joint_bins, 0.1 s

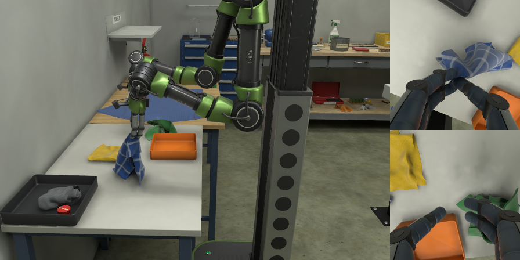R joints 18 8 95 42 -108 89, 501 -283 147, 1 0 -100, -9 -100 -1, 26, tips 0 -22 145, 12 21 147, -12 21 147. L joints -4 -9 123 35 -88 121, 436 131 204, 10 0 -99, 37 -93 4, 0, tips 0 6 146, 12 -5 148, -12 -4 147. Torso joints 754. Base. Camera 221 1305 686, 0 -93 -37, -100 -1 1

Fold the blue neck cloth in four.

128 128 128 128 128 128 53 128 128 128 128 128 128 128 128 128 129 132 126 129 127 124 0 128 128 128 128 128 128 128 128 128 128 128 128 128
